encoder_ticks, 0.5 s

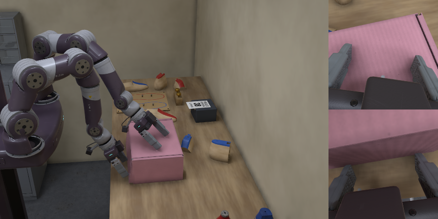R joints -28 23 52 104 28 -26 -2, 391 -64 28, 45 1 -89, 3 -100 1, 94. L joints -25 22 48 80 4 -17 -2, 550 -41 136, 66 -29 -69, -41 -91 0, 94. Torso joints 718. Base. Camera 421 -1293 949, 10 88 -47, 99 -11 0
1731,2307,2639,3233,2368,1755,2026,94,1759,2299,2600,2962,2088,1853,2020,94,718,0,0,2048

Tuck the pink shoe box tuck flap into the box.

1721,2302,2645,3239,2373,1739,2037,94,1746,2346,2495,2984,2347,1910,1812,94,717,0,0,2048
